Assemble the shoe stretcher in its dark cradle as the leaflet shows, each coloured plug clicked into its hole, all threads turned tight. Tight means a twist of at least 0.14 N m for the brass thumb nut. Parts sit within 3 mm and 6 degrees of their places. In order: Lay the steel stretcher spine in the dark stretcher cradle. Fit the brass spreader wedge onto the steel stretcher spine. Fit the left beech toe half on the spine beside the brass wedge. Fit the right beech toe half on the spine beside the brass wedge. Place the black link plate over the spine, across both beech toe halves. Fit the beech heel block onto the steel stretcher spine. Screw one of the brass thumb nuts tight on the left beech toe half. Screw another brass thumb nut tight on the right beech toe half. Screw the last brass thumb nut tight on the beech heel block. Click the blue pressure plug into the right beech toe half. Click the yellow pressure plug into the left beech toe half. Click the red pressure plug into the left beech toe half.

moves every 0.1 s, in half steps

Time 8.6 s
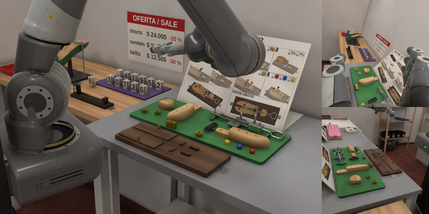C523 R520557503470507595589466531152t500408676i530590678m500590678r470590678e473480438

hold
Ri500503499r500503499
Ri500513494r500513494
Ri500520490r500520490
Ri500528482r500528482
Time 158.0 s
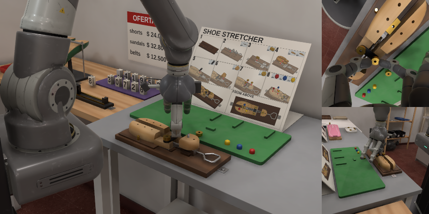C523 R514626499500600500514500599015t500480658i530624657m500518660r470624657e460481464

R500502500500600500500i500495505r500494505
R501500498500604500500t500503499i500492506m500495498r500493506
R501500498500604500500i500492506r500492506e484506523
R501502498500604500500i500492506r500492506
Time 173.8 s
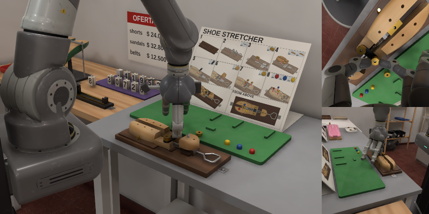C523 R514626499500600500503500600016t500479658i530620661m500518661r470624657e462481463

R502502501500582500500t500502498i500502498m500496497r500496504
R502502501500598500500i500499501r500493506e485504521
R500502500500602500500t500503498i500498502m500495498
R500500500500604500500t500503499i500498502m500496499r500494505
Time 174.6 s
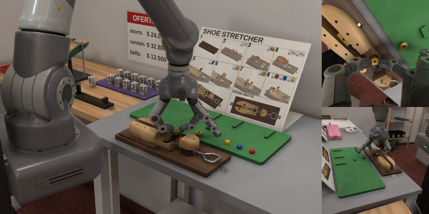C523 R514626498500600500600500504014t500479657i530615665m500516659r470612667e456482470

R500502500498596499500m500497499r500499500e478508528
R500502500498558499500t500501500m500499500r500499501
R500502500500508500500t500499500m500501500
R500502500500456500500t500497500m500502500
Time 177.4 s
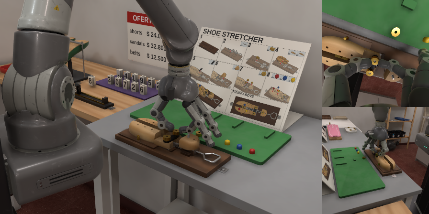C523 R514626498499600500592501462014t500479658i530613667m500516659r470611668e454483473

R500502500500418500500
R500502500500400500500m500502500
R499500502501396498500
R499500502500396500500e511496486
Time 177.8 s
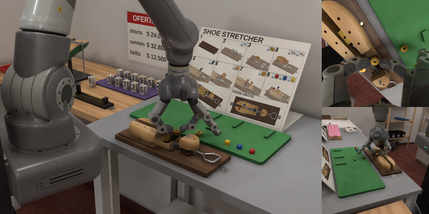C523 R514626499500600500595500531019t500477658i530613667m500519659r470613667e457482468

R500500500500398500500i500504497m500501500r500504497
R502500501500398500500t500501500i500506495r500508494
R501500498500396500500
R498502499500396500500t500500501i500505496
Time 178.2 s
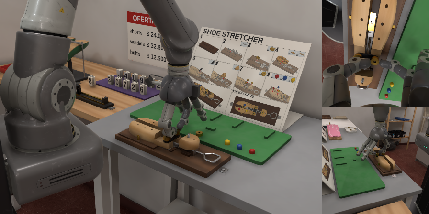C523 R514626499500600500544500590019t500477657i530616664m500520659r470619662e460481465

R497502501500406500500t500504501i500508493m500497501r500506495
R500500500500444500500t500505501m500496501
R503498499500490500500t500501500
R502500501500542500500t500501499m500499499r500501499
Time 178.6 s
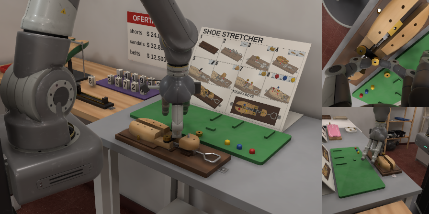C523 R514626499500600500502500600016t500479659i530621661m500518661r470624657e462481463

R502500501500584500500t500502498i500501499m500496497r500498502
R500500500500600500500i500499501r500495504e486504519
R501500498500604500500t500504498i500497502m500496498r500494505
R500502500500604500500i500497502r500494505
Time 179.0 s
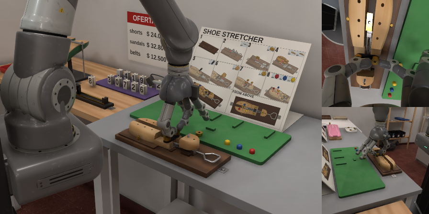C523 R514626499500600500567500574014t500479658i530619662m500517659r470620661e459482466

R501502498500604500500t500503499i500497502r500493506
R501502498500602500500i500494504r500493505
R501502498500602500500i500493505r500496503e481506523
R501502498500604500500
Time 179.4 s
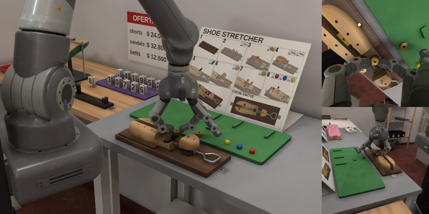C523 R514626498499600500600501505014t500479658i530613666m500517659r470612667e456483470

R501502498498596499500i500495503r500498501
R501502498498558499500
R500502500500520500500
Rr500497502
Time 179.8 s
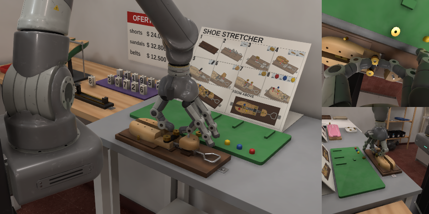C523 R514626498499600500591501459014t500479658i530608669m500517659r470610668e453484474

hold
R500500500500500500500
hold
hold
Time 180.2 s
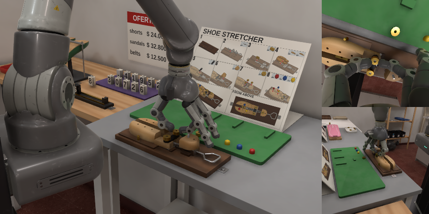C523 R514626498499600500591501458014t500480658i530608669m500517659r470608670e453484473

Rt500504498i500498501m500495498r500498501
Rt500503499m500496499
R500502500500498500500t500501499i500499500m500498499r500499500
R503502499499492497500t500499500i500501499m500501500r500502499
R503502499499460497500t500498500i500502499m500502500r500502499
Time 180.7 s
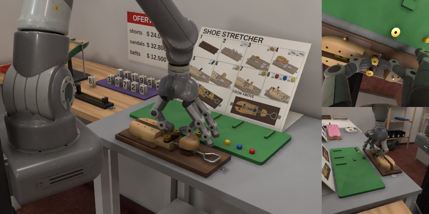C523 R514626498500600500594500465015t500479658i530607669m500517659r470608670e453483473

R500502500500424500500t500498500m500503500
R500502500500404500500
R502500501500398500500
R500500500500396500500t500499500
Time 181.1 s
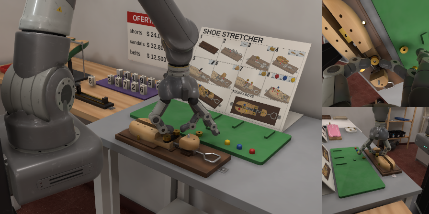C523 R514626499500600500593500536019t500477658i530608669m500519659r470608669e457482469

R499500502500396500500
R499500502500396500500i500508495r500508495
R500500500500398500500i500509494m500501501r500509493
R500502500500398500500
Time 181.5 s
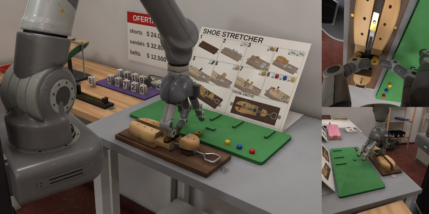C523 R514626499500600500539500592019t500477657i530615665m500520660r470616665e460481465

R498502499500400500500t500502501i500511491m500499501r500509492
R498500499500434500500t500505500m500495500r500510491
R500498500500480500500t500505500
R502498501500534500500t500500499m500499500e493502512
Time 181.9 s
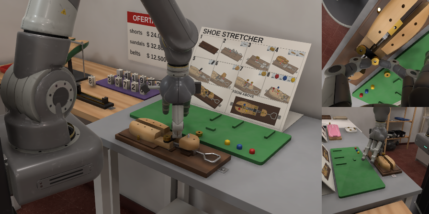C523 R514626499500600500505500600016t500479658i530624657m500518661r470619662e462481462

R502500501500576500500t500501499i500499501m500497498r500505495
R502502501500598500500t500502498i500494505m500496497r500502498
R500502500500604500500i500493506r500499500
R500500500500604500500t500503499i500492506m500496499r500499501
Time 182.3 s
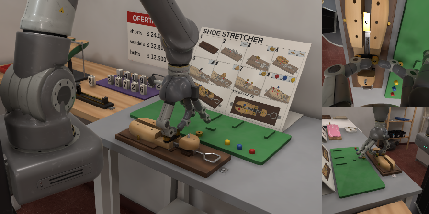C523 R514626499500600500571500570014t500479657i530619661m500517659r470615665e459482466

R500502500500604500500i500492506
R501502498500602500500i500492506m500497499r500501499
R501502498500602500500i500493505e481506523
R500502500500604500500
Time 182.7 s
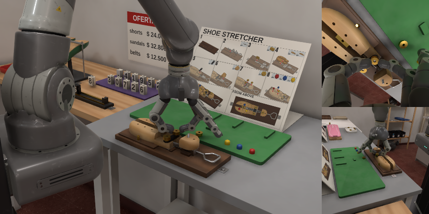C523 R514626498500600500600500499014t500479658i530610668m500516659r470615665e456483470

R500502500500600500500r500499501
R500502500501566498500t500501500i500501500m500499500
R500502500498520499500t500499500i500502498m500501500r500500501
R502502501498466499500t500498500m500502500
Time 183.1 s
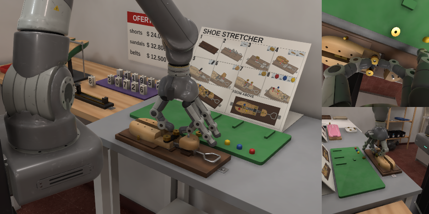C523 R514626498500600500593500464014t500479658i530610668m500517659r470614666e453483473

R502502501500422500500t500497500i500501499
R501502498500402500500m500502500
R500500500500398500500r500503498
R499500502500396500500
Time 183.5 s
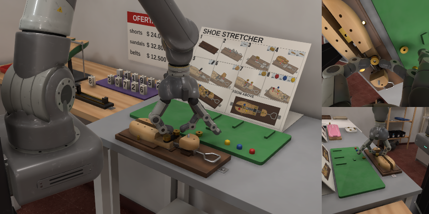C523 R514626499500600500593500536019t500476658i530612667m500519659r470613667e457482469

R499500502500396500500t500501500i500505497m500501500r500505496
R500500500500396500500t500501500i500509494r500506495
R501500498500398500500i500508494m500501501r500507494
R500502500500398500500t500500501e509498489
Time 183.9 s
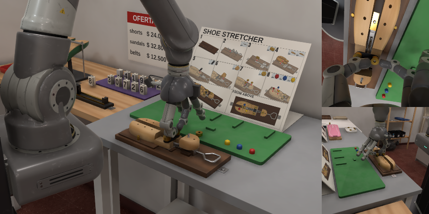C523 R514626499500600500539500592019t500477657i530619662m500520660r470620661e461482464

R497502501500400500500t500502501i500506495m500498501r500506495
R497500501500434500500t500505500m500495500
R501498498500480500500t500502500
R503498499500534500500t500501499i500502498m500498498r500499500
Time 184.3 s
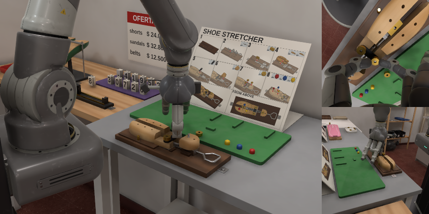C523 R514626499500600500505500600016t500479658i530623659m500518661r470625657e462481463

R502500501500578500500t500502498i500498501m500496497r500496503
R502502501500598500500i500496503r500494505
R501502498500602500500t500503499i500496503m500497499r500492506
R501500498500602500500i500499501r500492506
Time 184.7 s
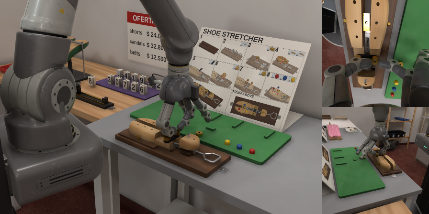C523 R514626499500600500571500571014t500479657i530614666m500516659r470617663e460482466

R501500498500604500500i500501499r500492506e484504523
R501502498500604500500r500494504
R501502498501602498500i500501499m500497499r500494504
R501502498501602498500i500498502
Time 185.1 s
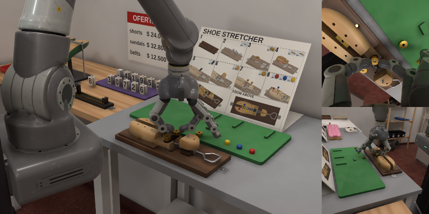C523 R514626498500600500600500499014t500479658i530616665m500516659r470610668e456482470

R501502498500600500500i500497502
R500502500500566500500t500501500i500499501m500499500r500501500
R500502500500520500500t500499500i500501499m500501500r500502499
R502502501500466500500t500498500m500502500
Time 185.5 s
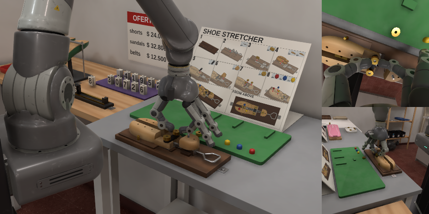C523 R514626498500600500593500464014t500479657i530614666m500517659r470610668e454483472

R502502501498424499500t500497500
R500502500498402499500m500502500
R500500500500396500500
R500500500500396500500i500501499m500501500r500501499e512496484
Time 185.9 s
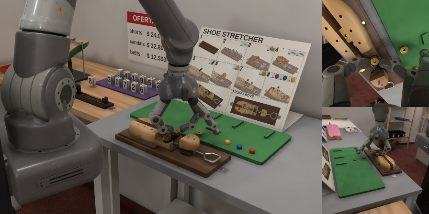C523 R514626499500600500593500536019t500477657i530615665m500519659r470611668e458482469

R500500500500396500500i500505496m500501500r500507495
R499500502500396500500i500507494m500501500r500510492
R500500500500396500500t500500501r500509493
R500502500500398500500i500504497
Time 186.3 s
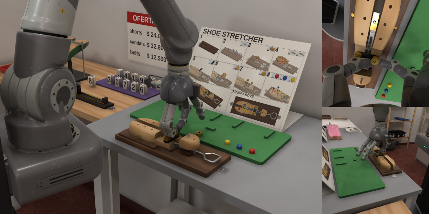C523 R514626499500600500539500592020t500477657i530621660m500520659r470620661e460481465

R498502499500400500500
R498500499500434500500i500501499r500503498
R500498500500476500500i500501499m500501501r500503498
R500498500500496500500r500503498
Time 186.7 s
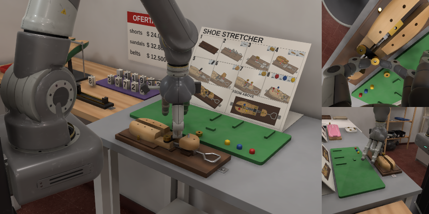C523 R514626499501600500500500600020t500477658i530621660m500520660r470624658e462481463

Ri500505496
R500500500t500503500i500504497m500498500r500501499
Rt500505500m500495500
R499500502500506500500t500505500
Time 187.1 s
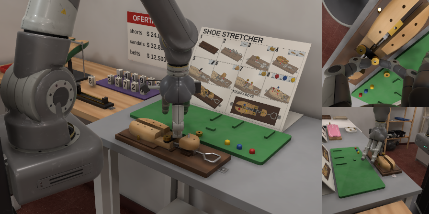C523 R514626499500600500500500600016t500479658i530624657m500518660r470623658e462481462

R500500500502538501500t500501499m500498499
R502500501502576501500t500502498i500499501m500496497r500499500
R502502501499596502500t500503498i500498502m500495497r500499501e486504522
R500502500500602500500i500497502r500499501
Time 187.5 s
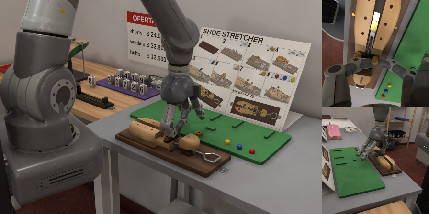C523 R514626499500600500555500583014t500480658i530623659m500516659r470620662e460482465

R500502500500604500500t500504499i500497502r500500499
R501502498500604500500i500498502m500496498r500499500
R501502498498602499500t500504498i500494505m500495498r500498501
R501502498500602500500t500505498i500493505m500494498r500494505
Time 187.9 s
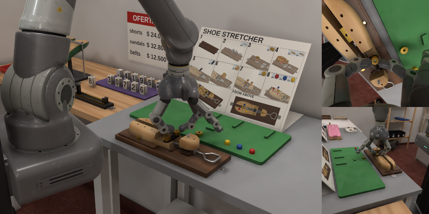C523 R514626499500600500598500519013t500480658i530618663m500516659r470619662e457482469

R501502498500604500500i500496503m500493497r500494504
R501502498500600500500i500499501m500494498e479508527
R501502498500566500500t500502499i500502499m500497499r500501499
R500502500498520499500t500499500i500502499m500501500r500505496
